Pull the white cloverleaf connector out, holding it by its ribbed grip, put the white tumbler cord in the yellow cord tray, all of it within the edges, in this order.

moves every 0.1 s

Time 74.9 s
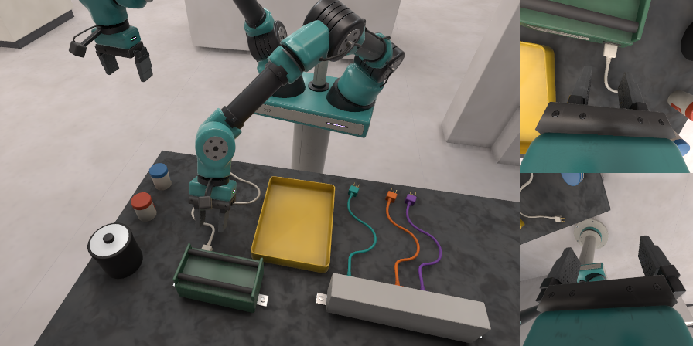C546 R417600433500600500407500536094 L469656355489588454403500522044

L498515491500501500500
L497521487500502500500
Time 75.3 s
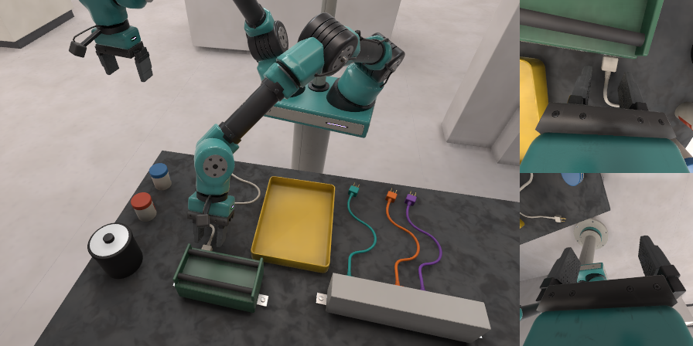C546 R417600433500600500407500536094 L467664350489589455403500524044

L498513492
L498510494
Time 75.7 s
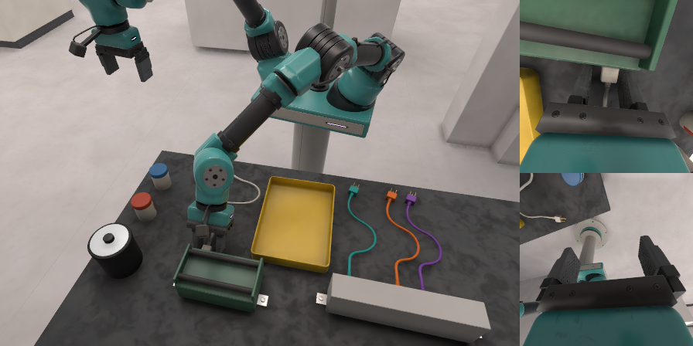C546 R417600433500600500407500536094 L467667348489589455403500525044

hold
L500500500500500500460
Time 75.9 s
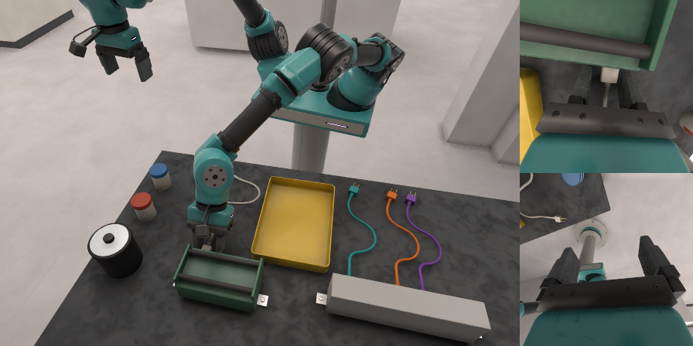C546 R417600433500600500407500536094 L467667348489588455403500525044

L500500500500500500460
L500500500500500500460
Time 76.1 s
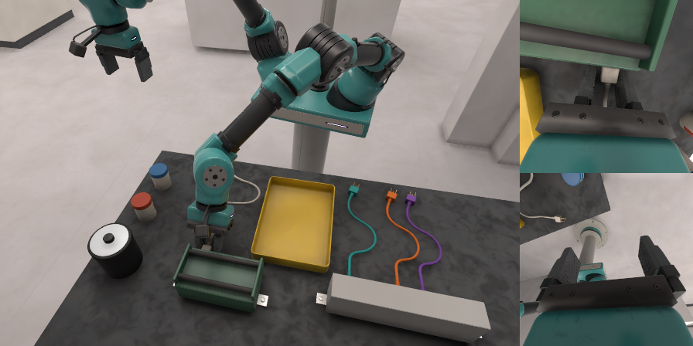C546 R417600433500600500407500536094 L467667348489589455403500525033

L500500500500500500467
hold
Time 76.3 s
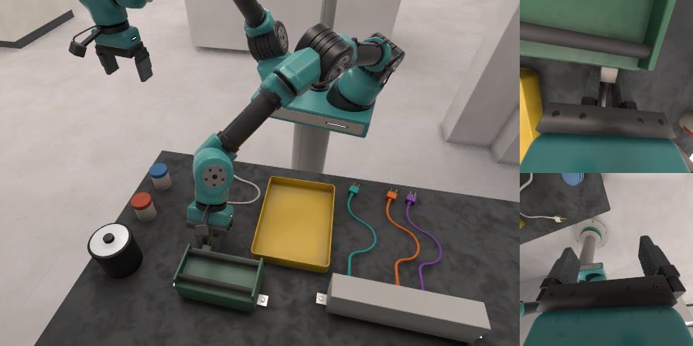C546 R417600433500600500407500536094 L466667348488588455403500525021

hold
L501500500
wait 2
L502500503
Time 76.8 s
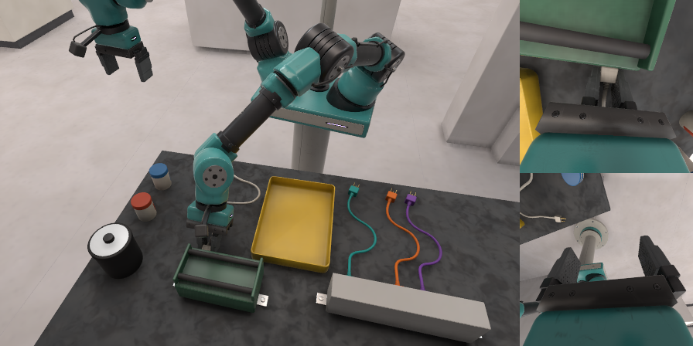C546 R417600433500600500407500536094 L466667348488588455403500525021

L502500506
L503500509
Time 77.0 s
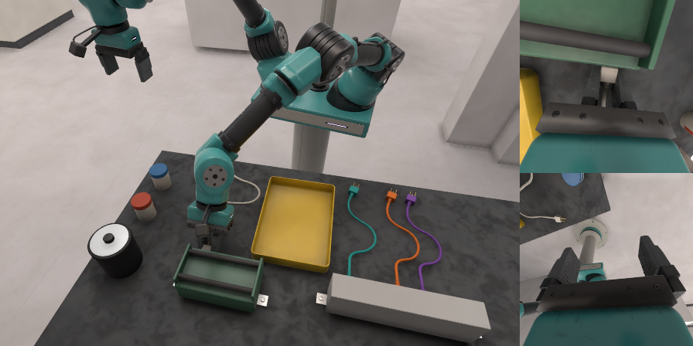C546 R417600432500600500407500536094 L467668348488588454403500525021

L504500513
L505500515
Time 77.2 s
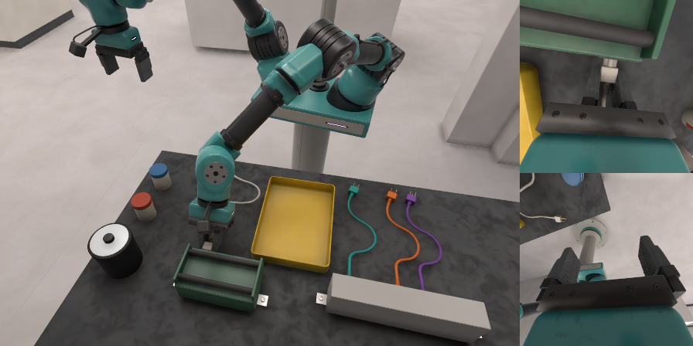C546 R417600433500600500407500536094 L467668351488588454403500525021

L504500512
L503499508
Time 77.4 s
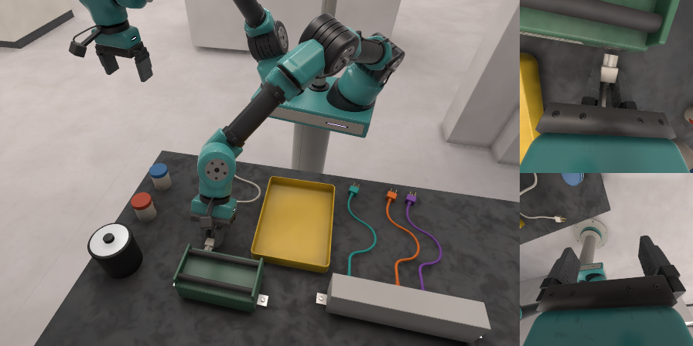C546 R417600433500600500407500536094 L468668353489588455403500525021

L502499507
hold
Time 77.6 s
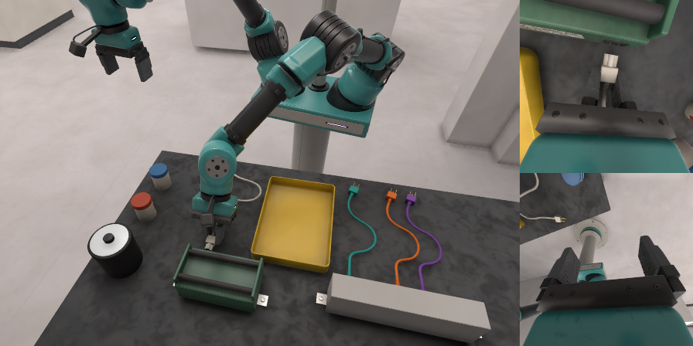C546 R417600433500600500407500536094 L468667355488588455403500525021

hold
hold
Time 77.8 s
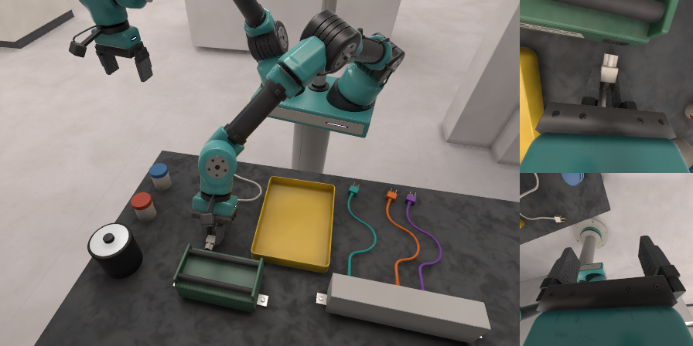C546 R417600433500600500407500536094 L468667355488588455403500525021

L500494500499500500500
L500485500498500500500
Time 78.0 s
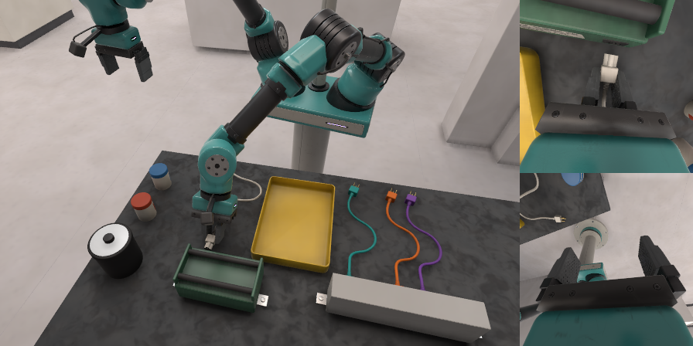C546 R417600433500600500407500536094 L468666355488588454403500525021

L500471501497500501500
L500460501496500501500
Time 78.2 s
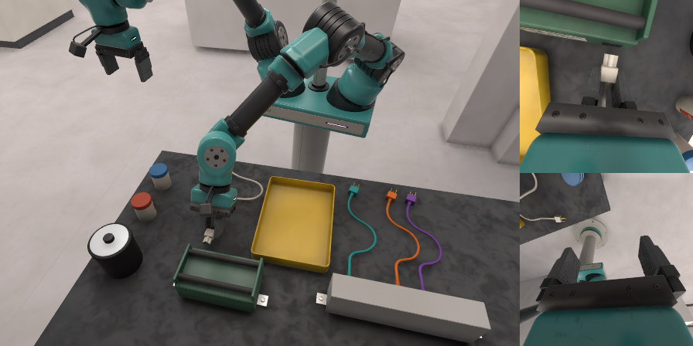C546 R417600433500600500407500536094 L469658355488587452403500525021

L500450501496500501500
L500448502495500501500
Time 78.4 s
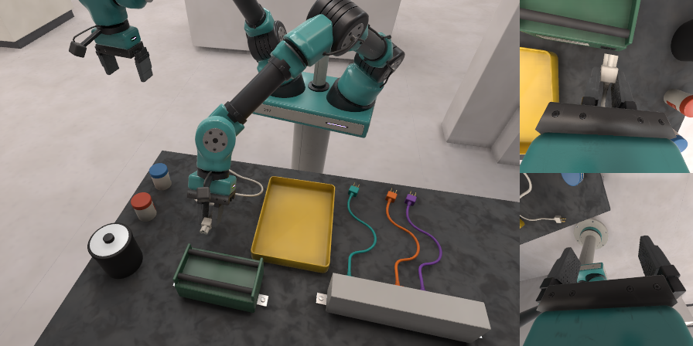C546 R417600433500600500407500536094 L468647355487585449403500525021

L501445504495500502500
L500447507495500501500
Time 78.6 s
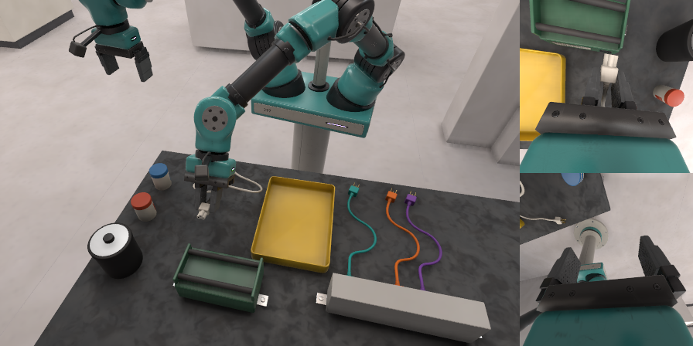C546 R417600433500600500407500536094 L469638356486583446403500525021

L500448512495500501500
L500448515495500501500
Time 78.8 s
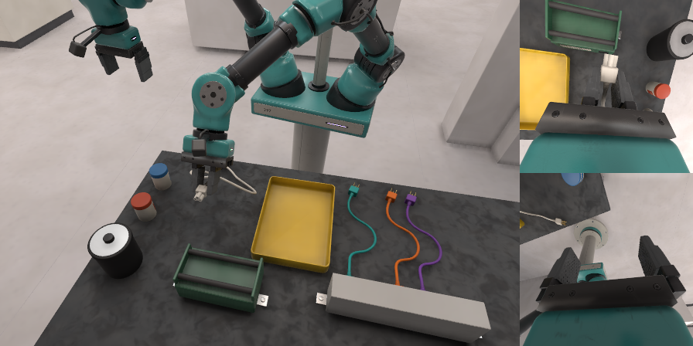C546 R417600433500600500407500536094 L469624359485580442403500525021

L501450518495500501500
L501454522496500501500
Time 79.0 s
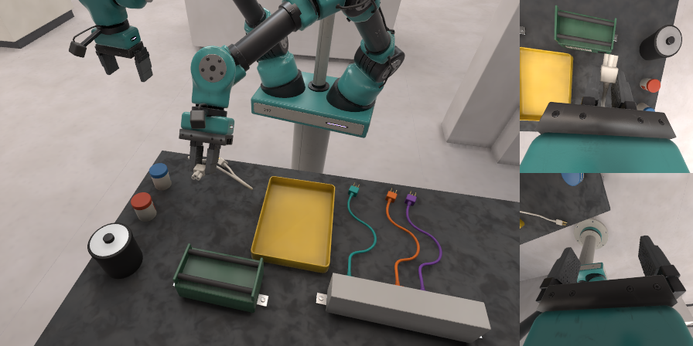C546 R417600433500600500407500536094 L469613364485578439403500525021

L501455526496500501500
L501456529496500501500
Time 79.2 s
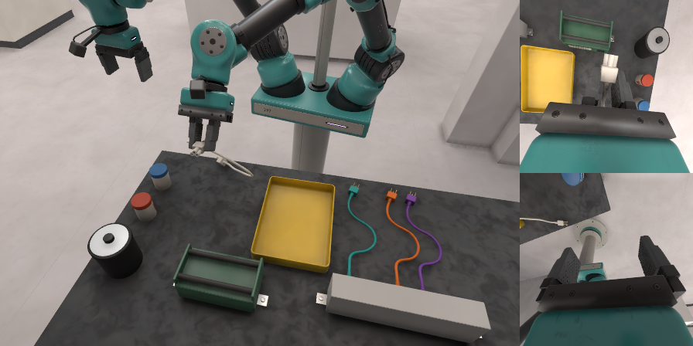C546 R417600433500600500407500536094 L469603370484576437403500525021

L501458530496500501500
L501459530496500501500
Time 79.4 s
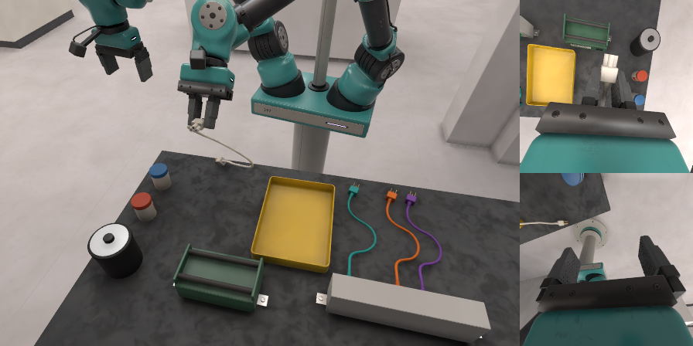C546 R417600433500600500407500536094 L470594376483574434403500525021

L501457532496500501500
L502458531497500501500
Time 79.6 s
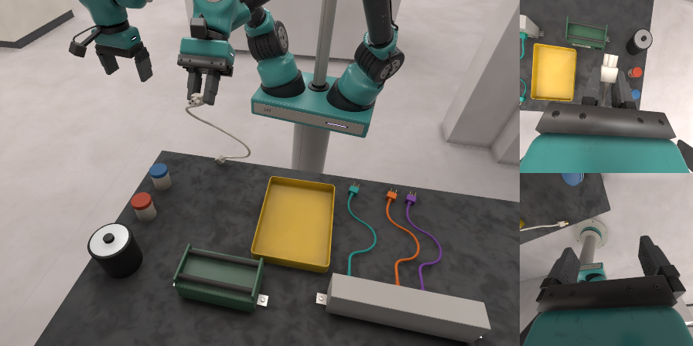C546 R417600433500600500407500536094 L470585383482571432403500525021

L504457528497500501500
L507456524496500501500
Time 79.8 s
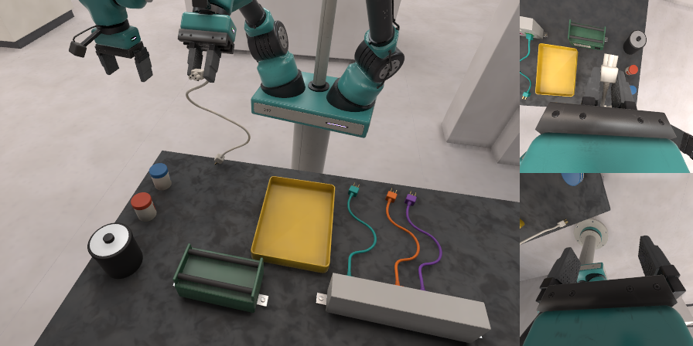C546 R417600433500600500407500536094 L471575389482569430403500525021

L515455515494499501500
L524457503494498501500
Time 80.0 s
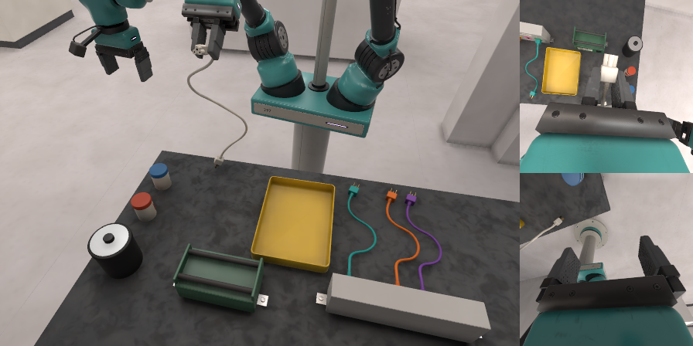C546 R417600433500600500407500536094 L473568392482567428403500524021

L532461490494498501500
L535467481494498501500
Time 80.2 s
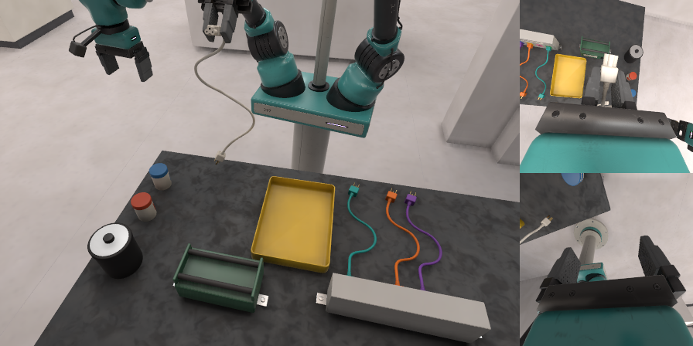C546 R417600433500600500407500536094 L482558389483562424403500523021

L537471475494497502500
L538472473494497502500
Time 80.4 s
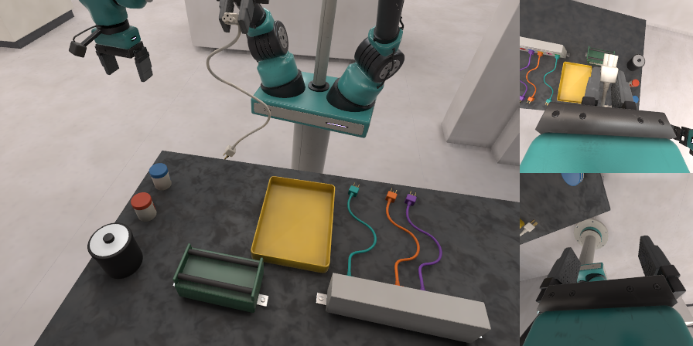C546 R417600433500600500407500536094 L490551383483559421402500520021

L539477472494497501500
L540481472494498501500
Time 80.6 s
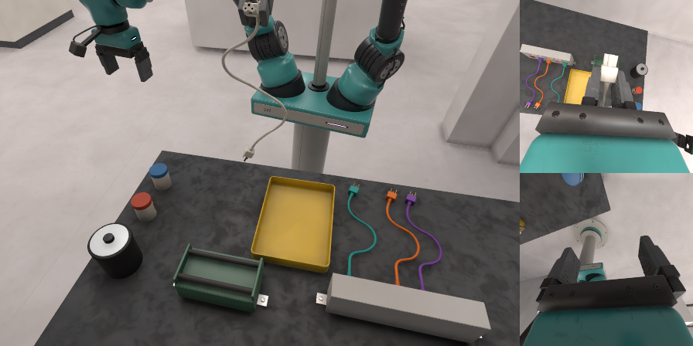C546 R417600433500600500407500536094 L499547377485555418402500518021

L542488471494498501500
L542494471495497501500
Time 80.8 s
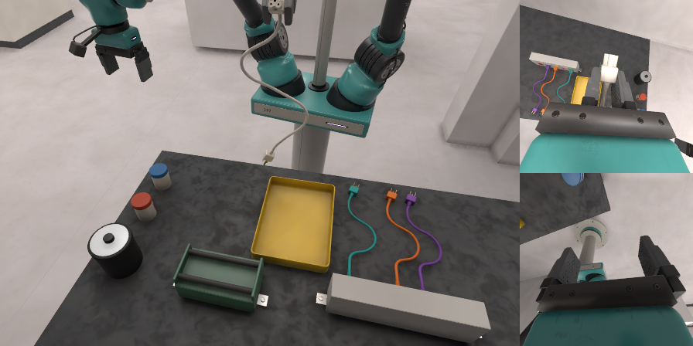C546 R417600433500600500407500536094 L506545372485552416402500518021

L541499471496497501500
L536502475497497500500
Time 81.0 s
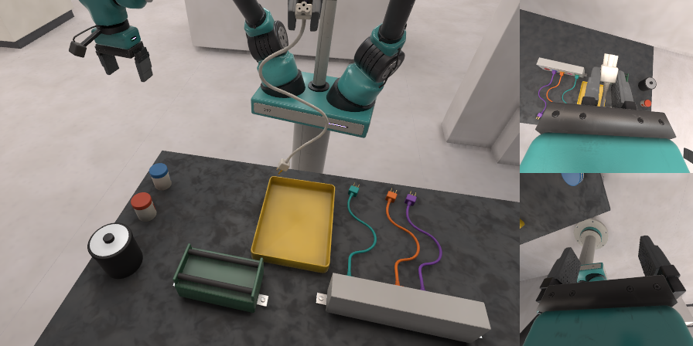C546 R417600433500600500407500536094 L515544366487549414401500515021

L527503482498498500500
L516503489498499500500
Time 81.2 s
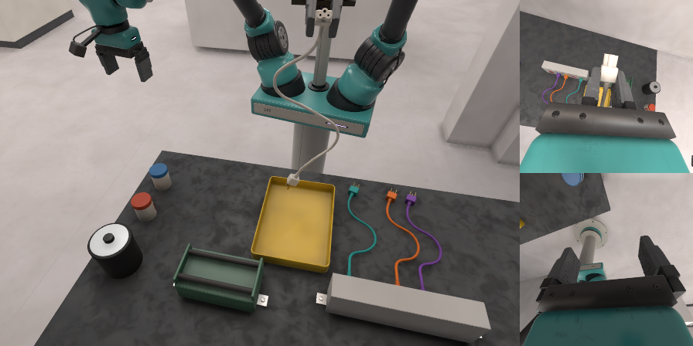C546 R417600433500600500407500536094 L522545361488548413401500514021

L509501495
hold
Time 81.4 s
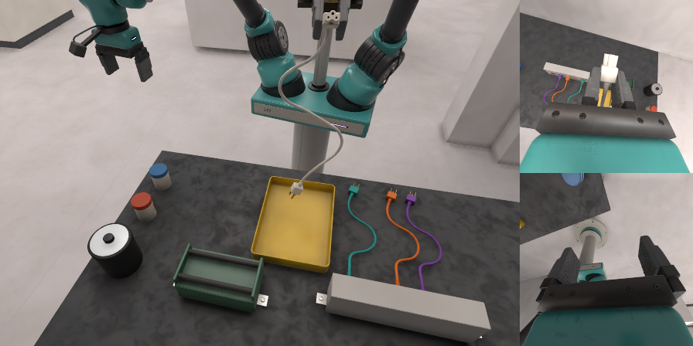C546 R417600433500600500407500536094 L523545360489547412401501513021

hold
L499500500
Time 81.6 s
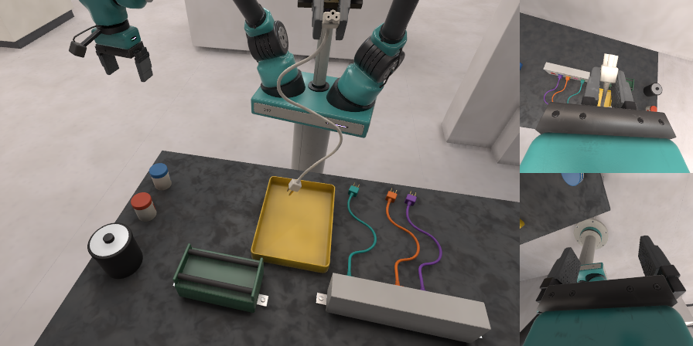C546 R417600433500600500407500536094 L523545361489547412401501513021

hold
hold
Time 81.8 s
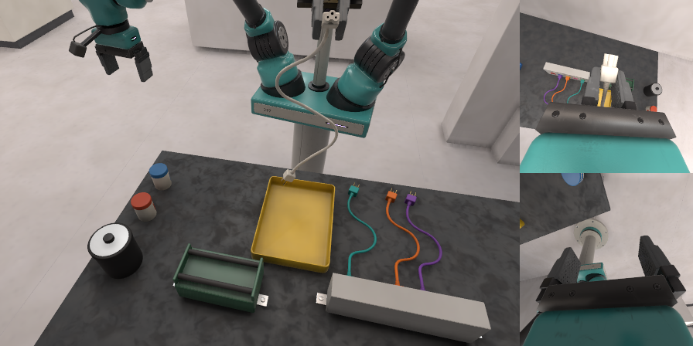C546 R417600433500600500407500536094 L523545360489547412401501513021

hold
hold
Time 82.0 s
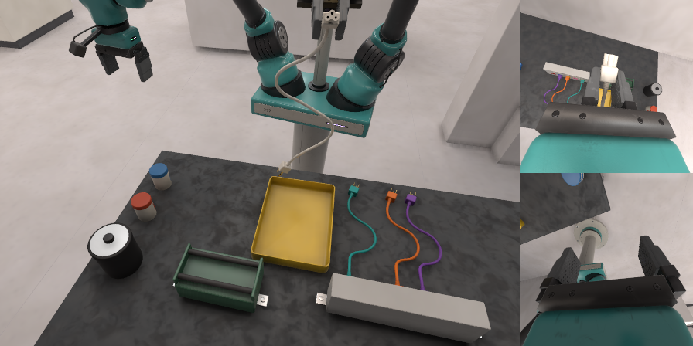C546 R417600433500600500407500536094 L523545360489547412401501513021

hold
hold
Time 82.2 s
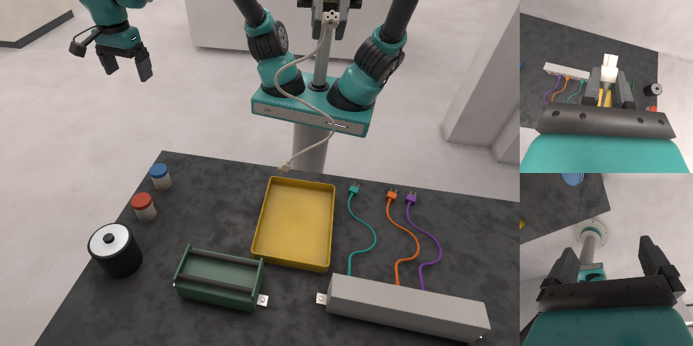C546 R417600433500600500407500536094 L523545361489547412401501513021

hold
hold
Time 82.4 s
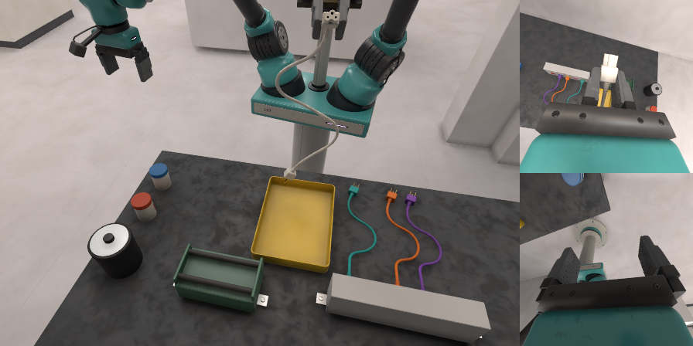C546 R417600433500600500407500536094 L523545361489547412401501513021

hold
hold
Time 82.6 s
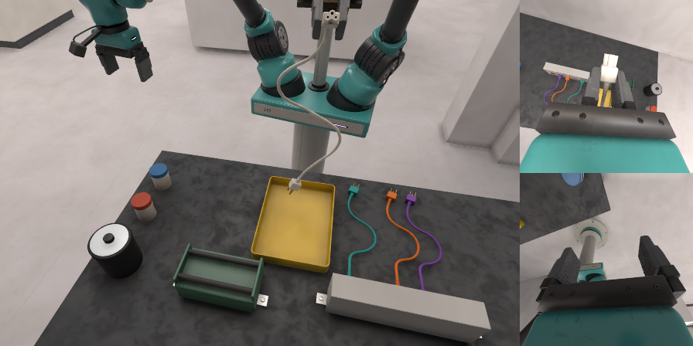C546 R417600433500600500407500536094 L523545360489547412401501513021

hold
hold
